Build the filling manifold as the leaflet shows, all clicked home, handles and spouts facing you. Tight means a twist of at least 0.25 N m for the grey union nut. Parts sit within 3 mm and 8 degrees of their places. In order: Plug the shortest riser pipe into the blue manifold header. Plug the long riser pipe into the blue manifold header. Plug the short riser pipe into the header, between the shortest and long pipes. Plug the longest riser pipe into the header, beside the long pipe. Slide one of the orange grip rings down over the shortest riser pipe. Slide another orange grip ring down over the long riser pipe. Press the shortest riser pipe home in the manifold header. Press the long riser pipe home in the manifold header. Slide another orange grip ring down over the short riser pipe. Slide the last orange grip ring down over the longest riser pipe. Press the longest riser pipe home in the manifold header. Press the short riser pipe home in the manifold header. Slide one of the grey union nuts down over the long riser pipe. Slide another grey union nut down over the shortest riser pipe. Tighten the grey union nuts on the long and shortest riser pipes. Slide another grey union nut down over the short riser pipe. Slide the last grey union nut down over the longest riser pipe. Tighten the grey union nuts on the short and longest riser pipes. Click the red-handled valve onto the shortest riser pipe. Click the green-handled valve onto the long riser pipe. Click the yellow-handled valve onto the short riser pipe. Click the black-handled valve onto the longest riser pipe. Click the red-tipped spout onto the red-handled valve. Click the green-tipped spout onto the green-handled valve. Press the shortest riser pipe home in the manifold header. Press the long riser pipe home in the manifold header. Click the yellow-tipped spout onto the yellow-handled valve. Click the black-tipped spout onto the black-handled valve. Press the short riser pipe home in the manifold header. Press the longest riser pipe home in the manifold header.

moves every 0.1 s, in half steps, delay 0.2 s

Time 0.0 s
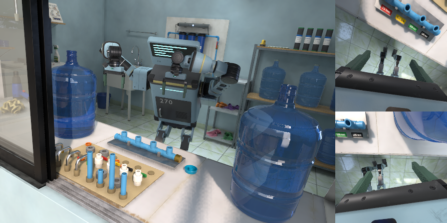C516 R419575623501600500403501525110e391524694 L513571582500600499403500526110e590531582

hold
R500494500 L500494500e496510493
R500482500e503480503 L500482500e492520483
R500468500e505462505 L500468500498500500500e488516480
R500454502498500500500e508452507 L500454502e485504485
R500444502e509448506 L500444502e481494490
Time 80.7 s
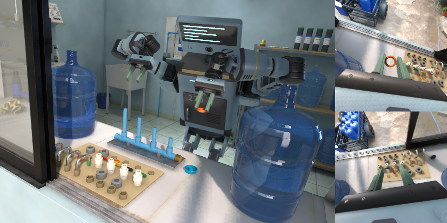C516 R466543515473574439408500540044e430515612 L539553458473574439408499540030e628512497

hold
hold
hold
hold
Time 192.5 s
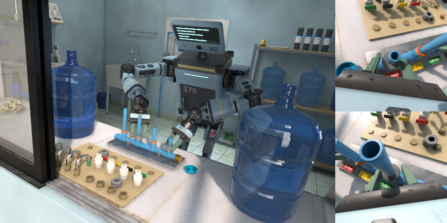C516 R471627552506574433401499490055e435554650 L512627529443574465448501585055e615557546

hold
R499498498502500499460
R497498499501504497460
R498500501501516497460
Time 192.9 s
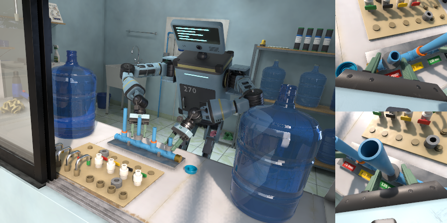C516 R471627552508574434401500488055e435553651 L512627529443574465448501585055e615557546

R494500501500530500490
R494500501500538500490e510520488
R494500501500538500490
R500500500500496500500
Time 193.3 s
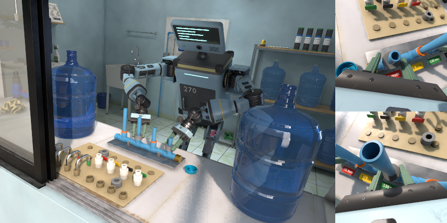C516 R471627552499574433400500502044e435555650 L512627528443574465448501585055e615557546

hold
hold
hold
hold
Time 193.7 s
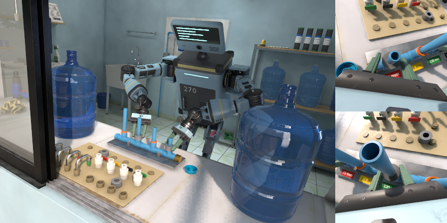C516 R471627552497575433400501505044e436556650 L512627529443574465448501585055e615557546

R498500501498508501500
R496500502499516503500
R496500502499516503500
R496500502
R496500502500508500500
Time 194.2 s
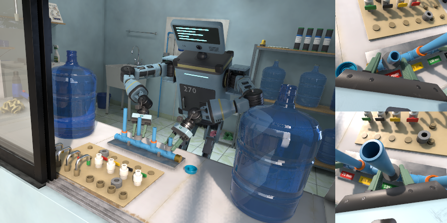C516 R471627552494574433400500509045e436557650 L512627529443574465448501585055e615557546

hold
hold
R500500500500500500500
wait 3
R498500501500500500512
hold
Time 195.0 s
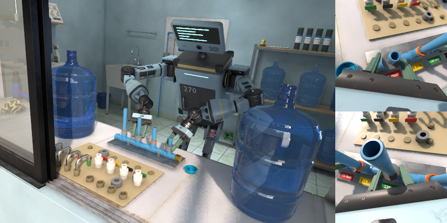C516 R471627552493574433401500510044e436558649 L512627529443574465448501585055e615557546

R500500500
hold
R504498503500500500500 L503498501
R503496510500504500500 L510496506
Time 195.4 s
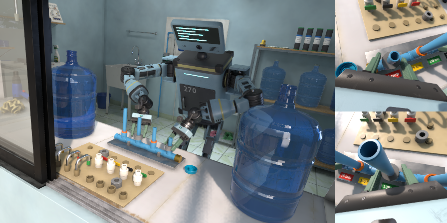C516 R471627552493574433401500511056e436558650 L512627529443574465448501585055e615557546

R502492521500506500500 L521490514
R503488537 L536484522
R504478547 L547476521500498500500
R508466550500502500500 L551466507500492500500
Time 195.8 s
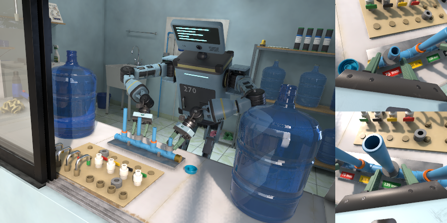C516 R471626555491574433401500513056e435558651 L515625531443574465448501585055e618557546

R507450544500508500500e485470523 L549460481500484500500
R504428529500514500500 L543454448500476500500e532470501
R504414516500518500500 L538452422500470500500e519466502
R503406505502520499500 L534450408502466499500
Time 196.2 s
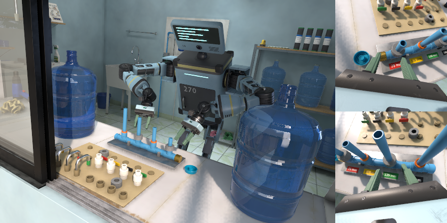C516 R472616566488574434402500518056e431554658 L526618529447574459440501580055e629554547

R502400499502522499500 L532450405503464501500
R502400499500522500500 L531452407500464500500
R502402499501522502500e512444480 L528458423500470500500
R500406500500522500500e515442481 L520468442500478500500
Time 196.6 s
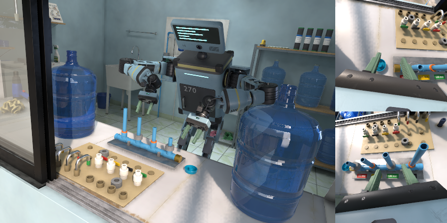C516 R473595567478574436406500533056e431544657 L534606509459574448421500562055e632547547

R503418501500518500500e513452486 L514482466500486500500
R500442500500512500500 L504492487
R500466500500508500500
R500488500 L500502500
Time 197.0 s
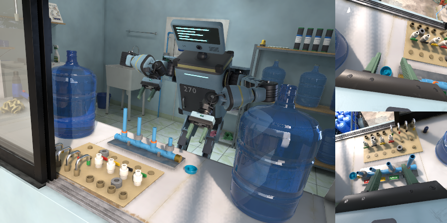C516 R473576567469574440411500546056e434533654 L538600498467575442413500550055e631545547

hold
hold
hold
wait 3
R502500499
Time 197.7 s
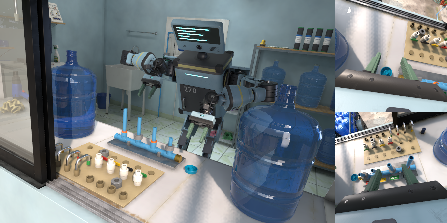C516 R473573567467574441412500548056e435530653 L538601498467574442413500550055e631545547

hold
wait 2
B507500493
B520498478
L495502496 B535496460
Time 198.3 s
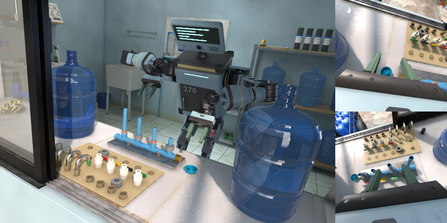C516 R473573567467574441412500548056e435530652 L538601498467574442413500550055e631545547

B547495447
B553495441
B553494441
B547495447
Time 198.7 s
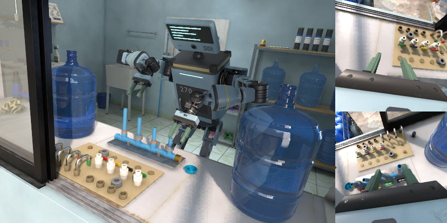C516 R454573567461574445418500558056e426530656 L511600492460574446419500559055e609545530

B537496458
B523498474
L506496503499500501500
hold
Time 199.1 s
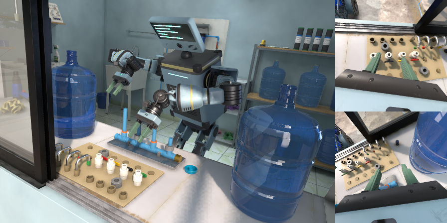C516 R425574570453574452429500570056e412530663 L468601486453575453430500571055e571545508

L507496504
hold
hold
hold
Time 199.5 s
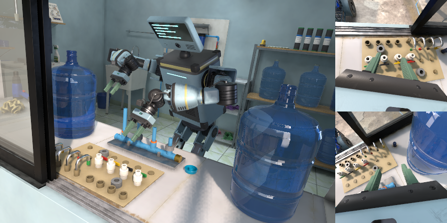C516 R424573571452574453430500571056e411530664 L466600487451574453431500572055e568545507

hold
hold
hold
hold
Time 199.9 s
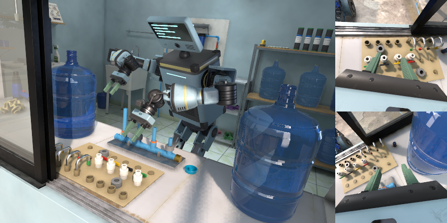C516 R423573571452574453430500571056e411530664 L465600487451574454431500572055e568545507

R502508490500494500500 L497510491501496499500
R503520477500488500500 L495520480503494497500
R505536462500480500500 L491536464507488493500
R508548448500470500500 L488552450509482492500
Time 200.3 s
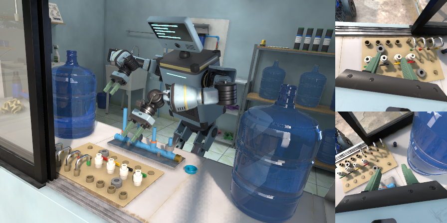C516 R423574570453574452428500570056e410531663 L465601486452575453430500571055e567545507

R508554439500466500500 L486562442510480490500
R510558438500464500500e502530479 L484564437513478490500
R511558437500464500500 L484564437511478492500
R513558438500464500500 L486564445510482493500
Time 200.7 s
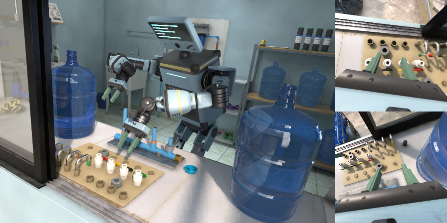C516 R425583559464574444416500554056e411537659 L462612476463580453422500563055e558550509

R513558438500462500500 L490556460509486495500
R513558438500462500500 L493546473506490497500e454524525
R511558439499462499500 L497530486
R513560441499462499500 L499518496
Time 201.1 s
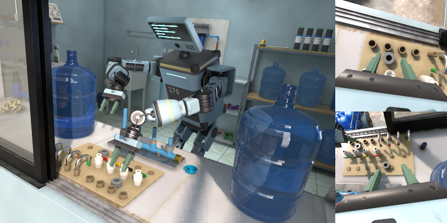C516 R427597545481574436404500528056e412544652 L459626464474586456414500551055e544558514

R514560439500464500500 L500510500
R513558441500464500500
R510562449500470500500e534542451
R508568462500476500500e533548460
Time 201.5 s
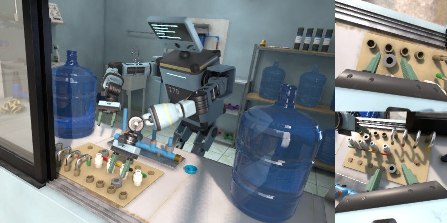C516 R430610532500574433400500501056e417552643 L459631463475587457413500549055e540561516

R505566479500486500500e527548474
R502562490499494499500e520542486
R500544497e513528493
R500526500e509516497
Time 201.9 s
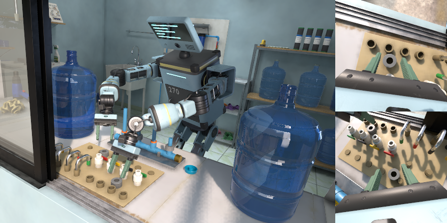C516 R432624523512575435402500482056e424562634 L459631462475587456413500549055e541561516

R500508500e503506497
hold
R499502501
hold
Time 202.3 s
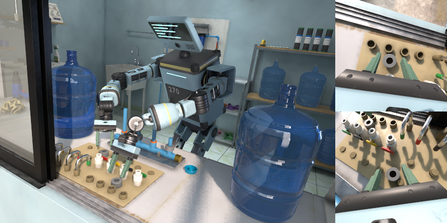C516 R432631523513574434402500481056e426566633 L459631462475586456413500549055e540560516

R500500500
hold
hold
R501512499 L500514500
R501528499501500501500 L500528500501498499500
